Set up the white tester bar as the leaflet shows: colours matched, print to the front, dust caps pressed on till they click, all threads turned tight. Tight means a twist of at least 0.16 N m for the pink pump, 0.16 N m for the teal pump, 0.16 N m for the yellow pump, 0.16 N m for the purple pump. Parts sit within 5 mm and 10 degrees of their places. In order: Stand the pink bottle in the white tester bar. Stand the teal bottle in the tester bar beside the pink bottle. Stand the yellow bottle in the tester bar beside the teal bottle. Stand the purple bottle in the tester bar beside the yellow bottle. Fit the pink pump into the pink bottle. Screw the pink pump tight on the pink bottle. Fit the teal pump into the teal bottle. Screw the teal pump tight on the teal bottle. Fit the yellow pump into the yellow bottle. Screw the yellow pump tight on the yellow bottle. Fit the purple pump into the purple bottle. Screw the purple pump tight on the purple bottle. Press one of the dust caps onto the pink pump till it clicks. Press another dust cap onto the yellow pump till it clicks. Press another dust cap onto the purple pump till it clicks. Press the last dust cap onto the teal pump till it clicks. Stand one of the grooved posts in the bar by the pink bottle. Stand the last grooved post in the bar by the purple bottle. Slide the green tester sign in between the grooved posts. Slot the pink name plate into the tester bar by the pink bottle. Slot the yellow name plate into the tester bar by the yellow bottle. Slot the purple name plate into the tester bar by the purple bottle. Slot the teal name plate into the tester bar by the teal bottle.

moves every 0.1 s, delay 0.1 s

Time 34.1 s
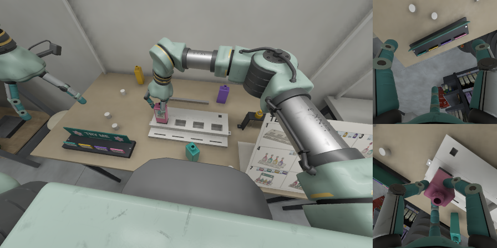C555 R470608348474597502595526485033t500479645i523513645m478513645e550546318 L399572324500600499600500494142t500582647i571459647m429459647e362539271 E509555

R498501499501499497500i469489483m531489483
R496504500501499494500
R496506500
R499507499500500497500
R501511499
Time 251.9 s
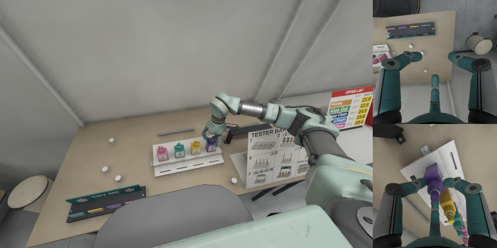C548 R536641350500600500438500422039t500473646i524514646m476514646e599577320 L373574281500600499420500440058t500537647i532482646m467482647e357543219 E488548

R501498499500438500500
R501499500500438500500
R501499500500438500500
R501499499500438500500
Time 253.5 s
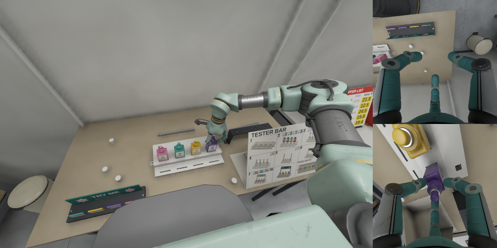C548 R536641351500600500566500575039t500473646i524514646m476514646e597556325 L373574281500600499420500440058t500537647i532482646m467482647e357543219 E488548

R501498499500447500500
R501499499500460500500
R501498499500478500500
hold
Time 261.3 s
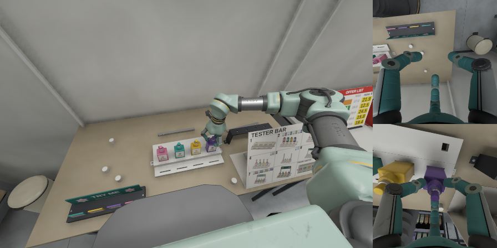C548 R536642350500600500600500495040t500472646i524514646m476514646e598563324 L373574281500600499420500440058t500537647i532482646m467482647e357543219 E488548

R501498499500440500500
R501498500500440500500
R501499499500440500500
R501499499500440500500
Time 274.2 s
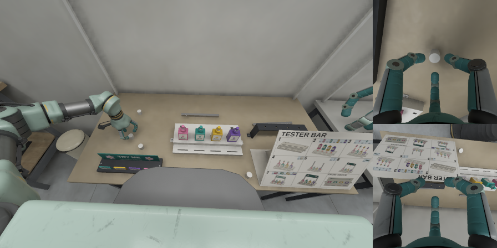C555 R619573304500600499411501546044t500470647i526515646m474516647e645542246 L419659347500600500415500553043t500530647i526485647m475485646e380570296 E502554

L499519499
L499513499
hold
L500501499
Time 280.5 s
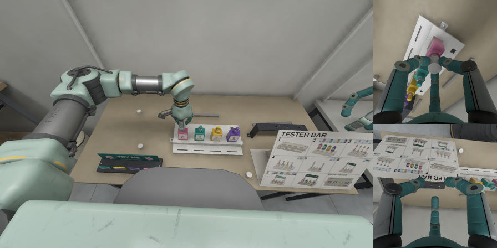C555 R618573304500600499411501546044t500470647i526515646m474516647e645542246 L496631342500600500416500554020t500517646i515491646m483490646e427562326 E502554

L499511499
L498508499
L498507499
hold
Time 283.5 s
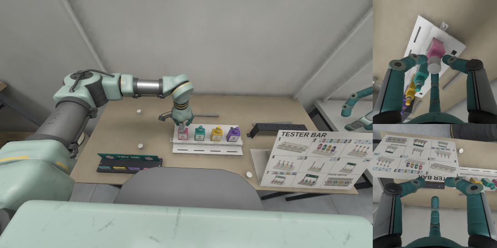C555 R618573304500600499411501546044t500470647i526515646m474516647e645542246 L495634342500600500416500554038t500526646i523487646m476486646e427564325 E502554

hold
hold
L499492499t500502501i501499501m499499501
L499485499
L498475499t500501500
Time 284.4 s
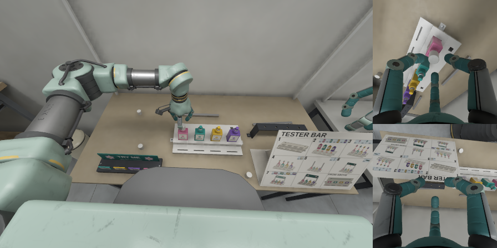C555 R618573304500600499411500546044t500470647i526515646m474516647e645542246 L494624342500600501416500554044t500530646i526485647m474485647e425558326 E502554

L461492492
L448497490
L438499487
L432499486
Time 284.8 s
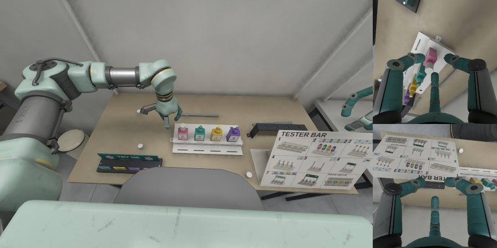C555 R618573304500600499411500546044t500470647i526515646m474516647e645542246 L479620339500600501416500554044t500530646i526485647m474485647e413555322 E502554

L432499485
L439499487
L447500488
L457503491
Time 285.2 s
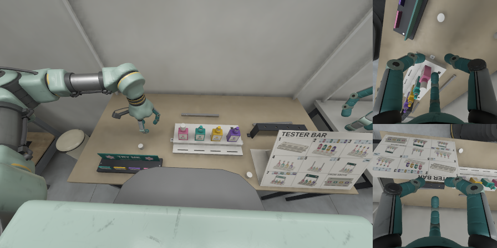C555 R618573304500600499411501546044t500470647i526515646m474516647e646542246 L455620334501600501416500554044t500530646i526485647m474485647e392554310 E502554

L464507492
L471512494
L475517494
L480523495e491509489
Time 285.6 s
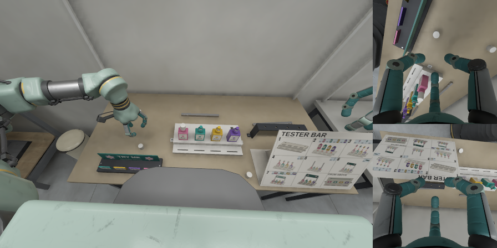C555 R618573304500600499411500546044t500470647i526515646m474516647e645542246 L442624332500600501416500554044t500530646i526485647m474485647e381554300 E502554

L484529496500499500500e494511492
L490538497
L495545498
L498552498
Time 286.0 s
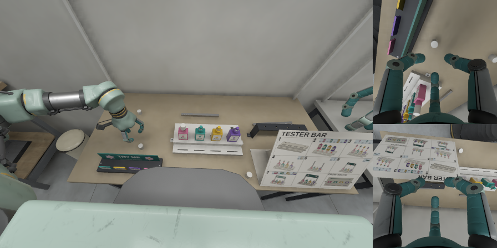C555 R618573304500600499411501546044t500470647i526515646m474516647e645542246 L437636331500600500415500553044t500530646i526485647m474485647e378558296 E502554

L499552499
L499543499
L499529499
L499514499
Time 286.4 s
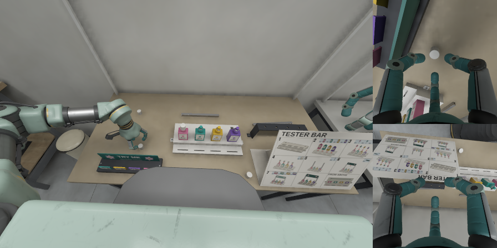C555 R618573304500600499411501546044t500470647i526515646m474516647e645542246 L437654331500600500415500553044t500530646i526485647m474485647e380569297 E502554

L499505499
L500500499
hold
hold
L500505499
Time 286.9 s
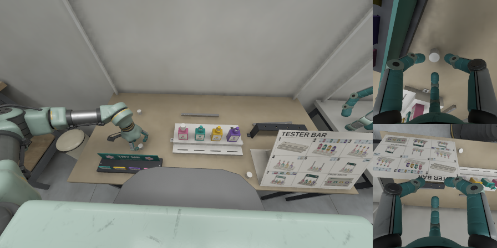C555 R618573304500600499411501546044t500470647i526515646m474516647e645542246 L437657331500600500415500553044t500530646i526485647m474485647e381571297 E502554

L501512499
L500519499
L500522499500500501500
L500519499
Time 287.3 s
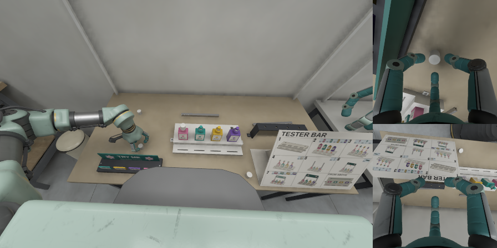C555 R618573304500600499411501546044t500470647i526515646m474516647e645542246 L437660331500600500415500553044t500530646i526485647m474485647e382574297 E502554

L500513499
L499506499
hold
hold
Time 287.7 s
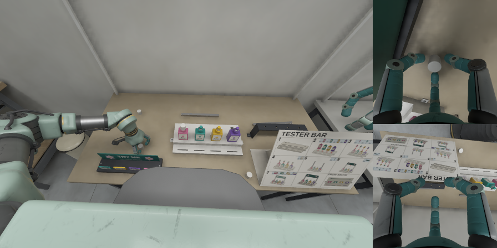C555 R618573304500600499411501546044t500470647i526515646m474516647e645542246 L437666331499600500415499553044t500530646i526485647m474485647e383577297 E502554

hold
Lt500495500i495503499m505503499
hold
Lt500495500i495503500m505503500
Lt500495500i496503500m504502500
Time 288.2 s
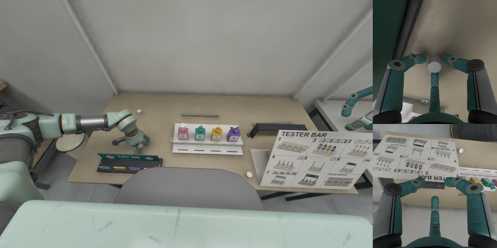C555 R618573304500600499411501546044t500470647i526515646m474516647e645542246 L437667331499600500415499553037t500526646i522487646m477487646e383577297 E502554

Lt500495500i496503500m504502500
Lt500495500i496503500m504503500
Lt500495500i496502500m504503500
Lt500498500i496502500m501501500
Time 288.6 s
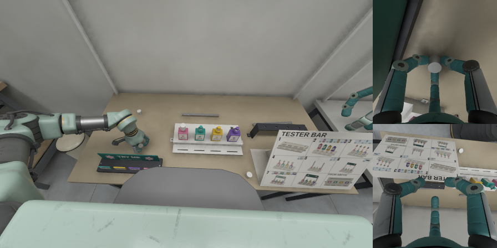C555 R618573304500600499411501546044t500470647i526515646m474516647e645542246 L437667331499600500415499553026t500520647i518490647m481489647e383577297 E502554

Lt500495498i493504497m507504497
Lt500489495i486508492m515508492
Lt500486493i483510490m518510490
hold
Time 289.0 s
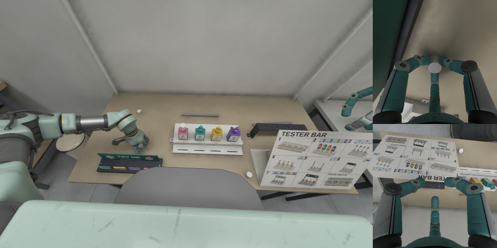C555 R618573304500600499411501546044t500470647i526515646m474516647e645542246 L437666331499600500415499553022t500518646i516491646m483490646e383577297 E502554

L500495499
L500489499i483509490
L499475499m517510490e496483503
L499460499
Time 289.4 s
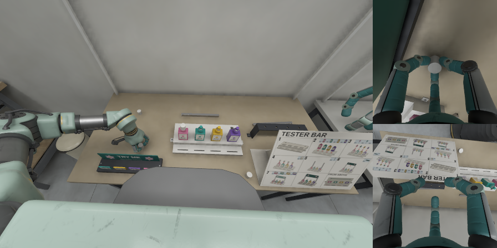C555 R618573304500600499411501546044t500470647i526515646m474516647e645542246 L437664331499600500415499553021t500518646i516491646m483490646e383576297 E502554

L499444499i482509490m518511490
L500433499t500486493i481509489
L500429500i481510488m519511489
L499431499
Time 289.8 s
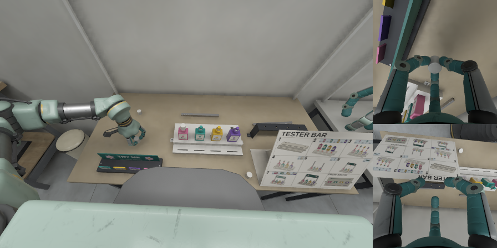C555 R618573304500600499411501546044t500470647i526515646m474516647e645542246 L437644331500600501415499553021t500518646i516491646m483490646e379566297 E502554

L499442499
L499458499
L500475499
L499488499
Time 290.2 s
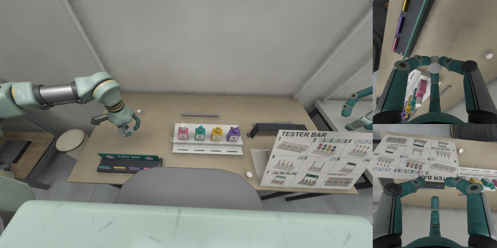C555 R618573304500600499411501546044t500470647i526515646m474516647e645542246 L437624331499600501415499553021t500518646i516491646m483490646e377554296 E502554

hold
L499499499
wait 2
Li481509489
B500500499
B497498490
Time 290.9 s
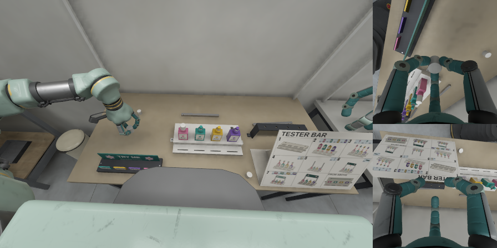C555 R618573304500600499411501546044t500470647i526515646m474516647e645542246 L437622331499600500415499553021t500518646i516491646m483490646e377553296 E502554

B493496475
B488493457
L502497496500500500500 B484490443
B481489435
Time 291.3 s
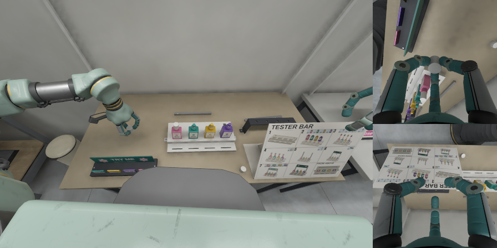C555 R619572303501600499411501546044t500470647i526515646m474516647e646542248 L438623330500600500415500553021t500518646i516491646m483490646e376553293 E502554

B481489433
B482490437
B485491446
R495498502500500500500 B489493460
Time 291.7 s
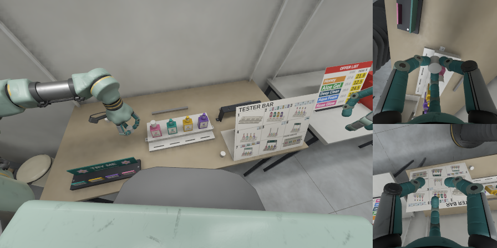C555 R618573304500600500411500546044t500470647i526515646m474516647e643542250 L437622331499600500415499553021t500518646i516491646m483490646e374553295 E502554

B494496478
B498498488
B501498482
B501496465
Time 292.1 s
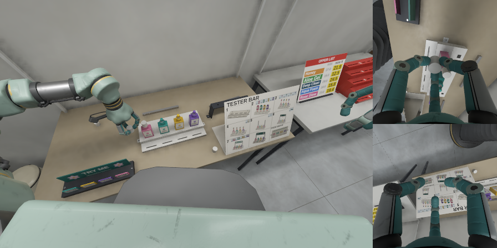C555 R618573305500600500411500546044t500470647i526515646m474516647e645542248 L437623331500600500415500553021t500518646i516491646m483490646e376553296 E502554

B501493449
B502491438
B502491433
B501491435
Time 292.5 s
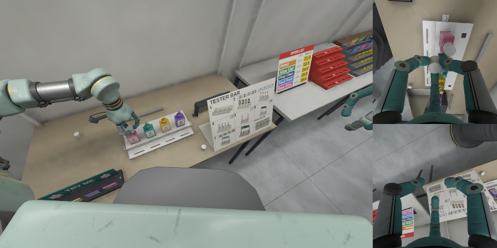C555 R619572304500600500411500546044t500470647i526515646m474516647e645542249 L437622331500600500415500553021t500518646i516491646m483490646e375553293 E502554

B501492442
B501494455
B501497471
hold
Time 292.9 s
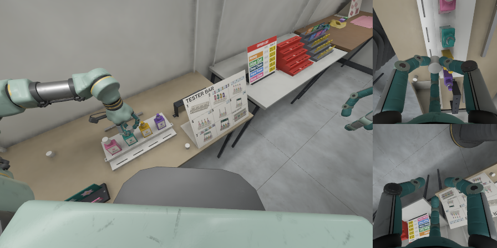C555 R618573304499600500411500546044t500470647i526515646m474516647e644542247 L437622331499600500415500553021t500518646i516491646m483490646e375553295 E502554

hold
hold
hold
hold
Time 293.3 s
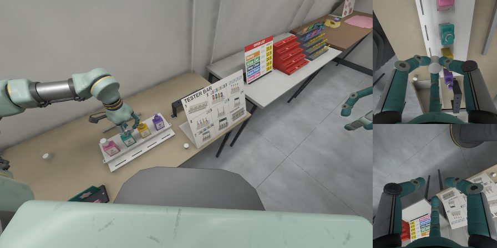C555 R618572304500600500411500546044t500470647i526515646m474516647e646542246 L437623331500600500415500553021t500518646i516491646m483490646e377553296 E502554

hold
E512499
E539495
E573491
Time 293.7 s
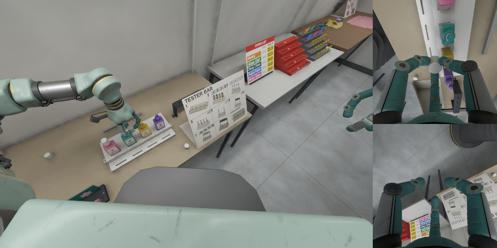C555 R620573302500600500412500548044t500470647i526515646m474516647e645542243 L439622332500600500416500555021t500518646i516491646m483490646e378553299 E504554

E600487
E612485
E602487
Lt500485492i481509490m518512489 E574490
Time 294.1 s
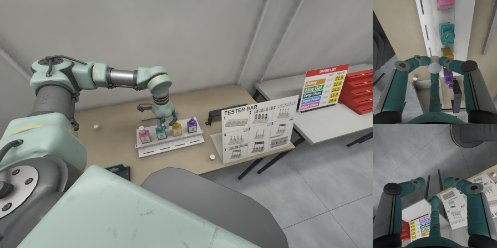C552 R638574249500600500438500578044t500470647i526515646m474516647e639543185 L483623347500600500444500583021t500518646i516491646m483490646e414554340 E526551

hold
hold
hold
hold
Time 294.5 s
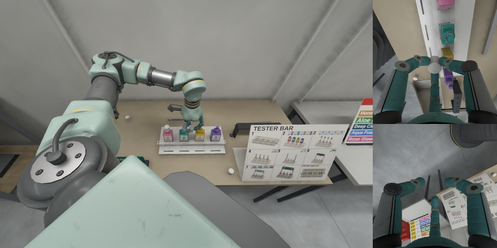C550 R639574222500600500454500589044t500470647i526515646m474516647e627543159 L506624348500600500461500592021t500517646i516491646m483490646e437555355 E538550

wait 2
L499498500
L500493500
L502488502
L506486505
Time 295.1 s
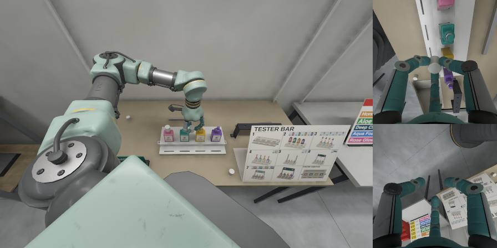C550 R639574221500600500454500589044t500470647i526515646m474516647e627543158 L507623348499600500462500592021t500517646i516491646m483490646e437554355 E538550

L511488508
L519493514
L525496518
L526499520
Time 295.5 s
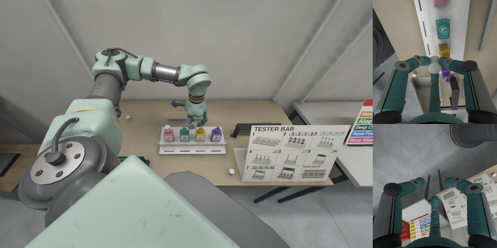C550 R639574221500600500454500589044t500470647i526515646m474516647e627543158 L511619351499600500462500592021t500517646i516491646m483490646e441552356 E538550

L522502517
L514509511
L507516505
L501520501t500486493m519511489
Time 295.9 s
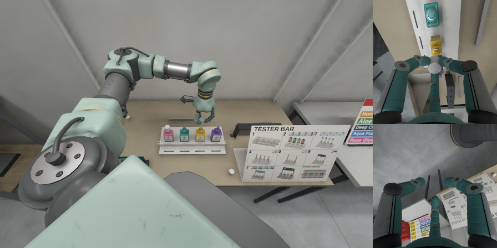C550 R639574221500600500454500589044t500470647i526515646m474516647e627543158 L519621358499600500462500592021t500517646i516491646m483490646e449553357 E538550

L499519500
L498512500
L499505500501500500500
hold
